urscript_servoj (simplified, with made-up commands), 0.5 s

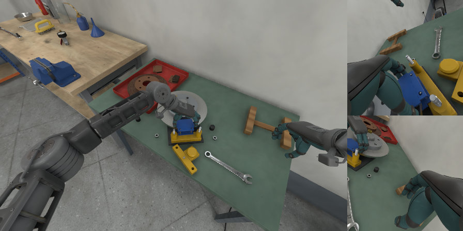R joints -8 95 14 128 77 -60 35, 468 -345 188, 0 -1 -100, 99 16 0, 51, tips 15 14 124, 23 80 125, 6 80 125, -10 40 66. L joints 74 18 -74 68 97 -63 -42, 607 -23 77, 0 -3 -100, -12 99 -3, 80, tips 15 1 125, 24 -95 126, 6 -93 125, -10 -43 56. Torso joints 287. Base. Camera 234 5 623, 61 4 -79, 7 -100 0
right: servoj([-0.1428, 1.6577, 0.2429, 2.2314, 1.3411, -1.0512, 0.6078])
right: rq_move(120)
right: set_thumb([0.015, 0.014, 0.124])
right: set_index([0.023, 0.080, 0.125])
right: set_middle([0.006, 0.080, 0.125])
right: set_ring([-0.010, 0.040, 0.066])
left: servoj([1.2850, 0.3228, -1.2985, 1.1818, 1.6868, -1.0987, -0.7317])
left: rq_move(42)
left: set_thumb([0.015, 0.001, 0.125])
left: set_index([0.024, -0.095, 0.126])
left: set_middle([0.006, -0.093, 0.125])
left: set_ring([-0.010, -0.043, 0.056])
set_torso([0.287])
set_base([0.000, 0.000, 0.0000])

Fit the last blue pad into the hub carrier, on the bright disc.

right: rq_move(119)
left: rq_move(3)
left: set_thumb([0.015, 0.008, 0.124])
left: set_index([0.024, -0.101, 0.126])
left: set_middle([0.006, -0.102, 0.125])
left: set_ring([-0.010, -0.040, 0.065])
